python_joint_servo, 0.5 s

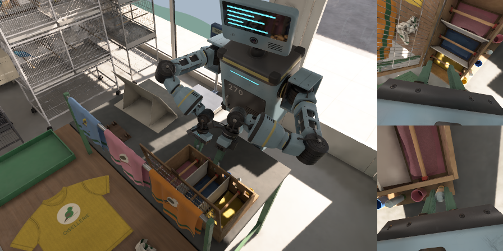R joints 106 17 -121 116 63 -65 108, 383 -55 95, 26 1 -97, 0 -100 -1, 21. L joints 101 40 -75 112 70 -94 -11, 506 169 320, 42 0 -91, -89 -19 -42, 39. Torso joints 497. Base. Camera 1098 559 1242, -50 -48 -72, -69 72 0
right.servo_j([1.858, 0.299, -2.109, 2.023, 1.103, -1.137, 1.885])
right.gripper.move(0.021)
left.servo_j([1.755, 0.697, -1.313, 1.948, 1.216, -1.648, -0.189])
left.gripper.move(0.039)
torso.move(0.497)
base.move(0.000, 0.000, 0.000)

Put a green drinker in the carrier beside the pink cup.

right.servo_j([1.842, 0.296, -2.116, 2.014, 1.086, -1.133, 1.888])
right.gripper.move(0.017)
